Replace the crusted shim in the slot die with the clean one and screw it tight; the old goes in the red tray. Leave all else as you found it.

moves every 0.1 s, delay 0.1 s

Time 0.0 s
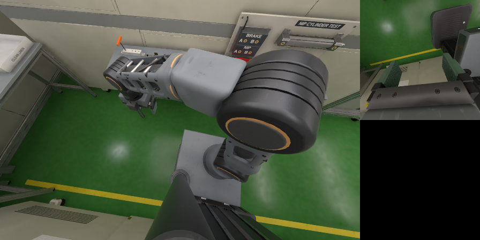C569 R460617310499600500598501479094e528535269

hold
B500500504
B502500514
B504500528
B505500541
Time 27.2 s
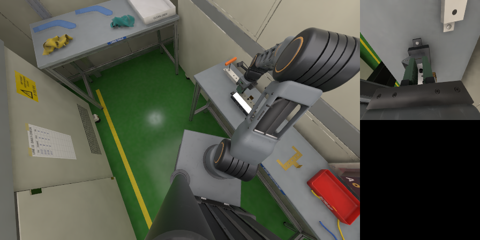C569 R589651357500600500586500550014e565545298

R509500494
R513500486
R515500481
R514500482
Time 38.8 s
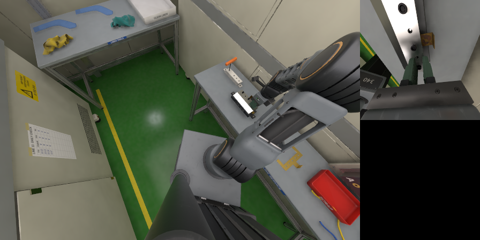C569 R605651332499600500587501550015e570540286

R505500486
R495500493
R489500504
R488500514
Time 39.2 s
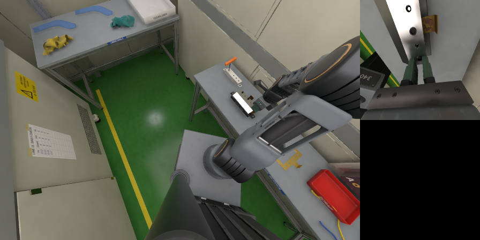C569 R606651328500600500587500550016e569539283

R486501517
R487501518
R495500514
R505500507
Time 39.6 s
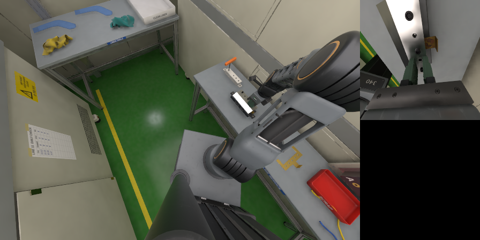C569 R601651335501600500586500550014e568540286

R511500497
R512500486
R515500482
R513500482
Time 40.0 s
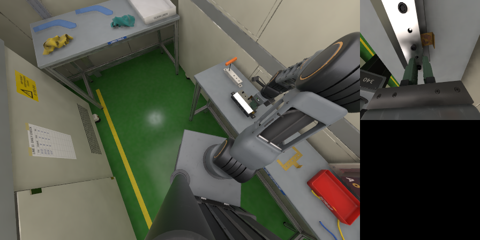C569 R605651332500600500587500550016e570540286

R505500486
R496500492
R489500503
R487500514
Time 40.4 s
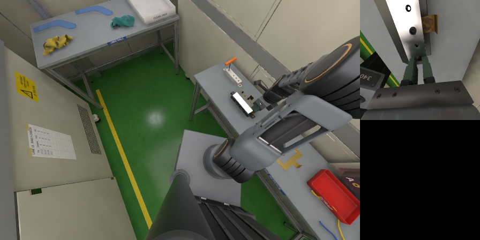C569 R606651327500600500587500550016e569539283

R486501519
R487501518
R496500513
R505500508
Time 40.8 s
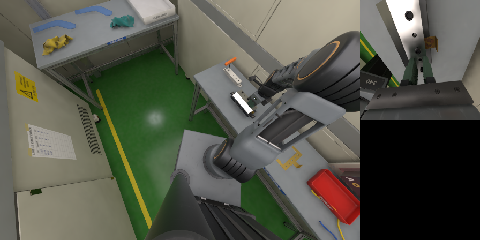C569 R601651335501600500586499550014e568540286

R510500497
R512500486
R515500481
R514500482
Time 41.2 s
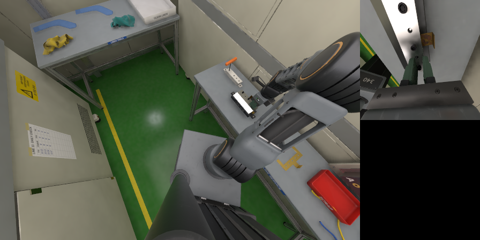C569 R605651332499600500587501550016e570540286

R507500488
R501499494
R499499498
hold
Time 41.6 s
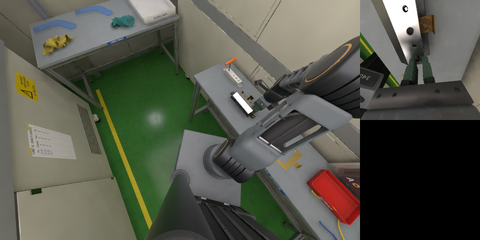C569 R607651327500600500586500550014e570539283

R499500500
hold
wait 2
R499487501500500500540
R496474505500500500540
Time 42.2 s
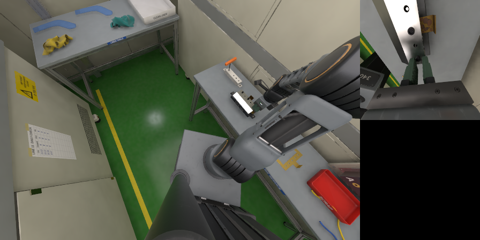C569 R607651327500600500586500550014e569539283

R484474517500500500540
R474482528500500500540
R474491528500500500540
R481498522500500500537
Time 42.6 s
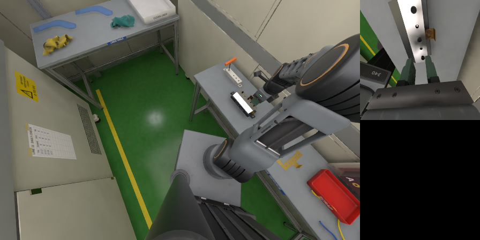C569 R600641334500600500586500550030e564537280

R490508512
R496513504
R499509500
R500503500
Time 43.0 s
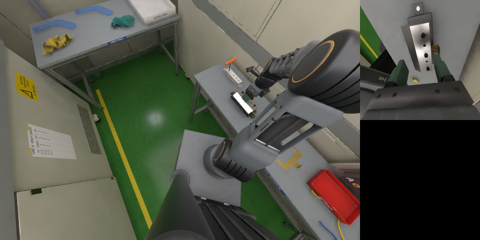C569 R595643340500600500586500550064e563538284

hold
hold
hold
R500510500
R500520500500501500500
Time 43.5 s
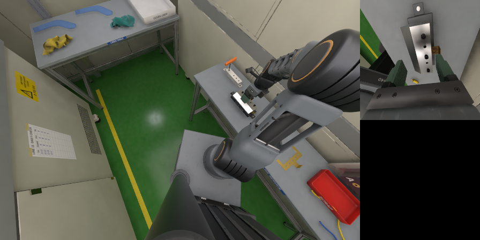C569 R595644340500600500586500550067e563538285

R500523500
R500520500
R500515500
R500510500
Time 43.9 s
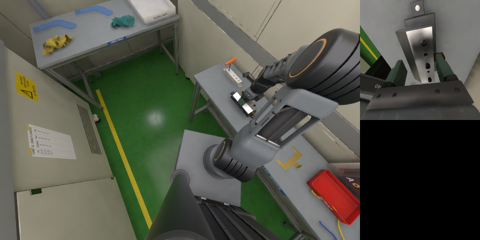C569 R595653340500600500587500549067e566541290

R500505500
hold
hold
R500501500500500500460
R500501500500500500460
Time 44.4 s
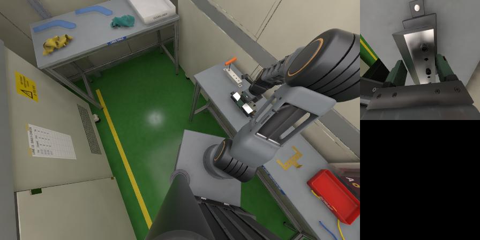C569 R595656340500600500587500549067e567542292

R500501500500500500460
R500501499500500501460
R500501500500500501490
R500501500500500500490
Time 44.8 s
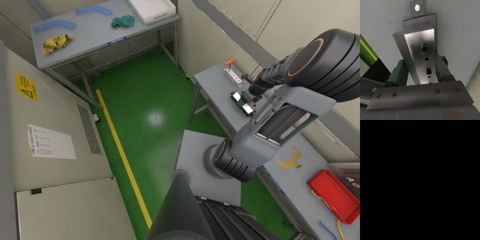C569 R594656340500600500587500550060e567542291

R500501500500500500490
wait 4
R500500500
R500498500
R500495500
R500493500
R500492500
R500491500
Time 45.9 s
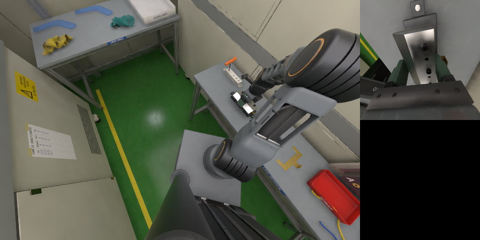C569 R594655340500600500587500550060e567542291

R500492500
hold
hold
hold
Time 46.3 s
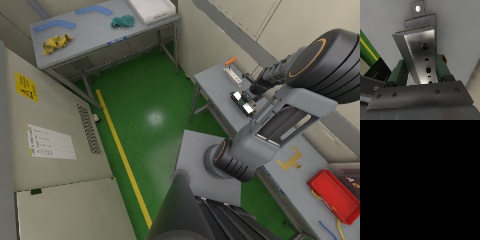C569 R594654340499600501587500550060e566541290

R500500500
R500504500
R500504500
hold
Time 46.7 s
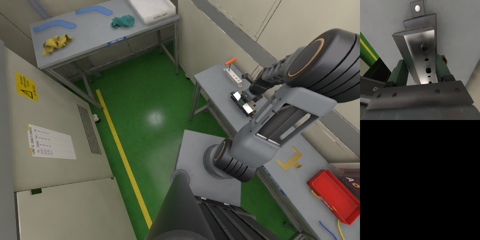C569 R594655340500600500587500549060e567542291

hold
R500500500500500500500
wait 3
R500500500500500500510
R500500500500500500508
hold
hold
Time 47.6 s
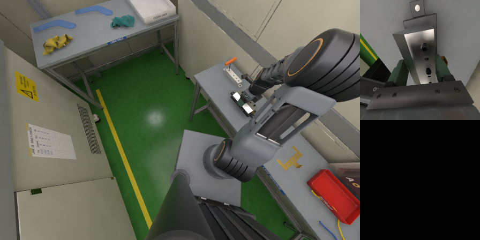C569 R594656340501600500587500550060e567542292

hold
hold
hold
hold
R500490500501500500500
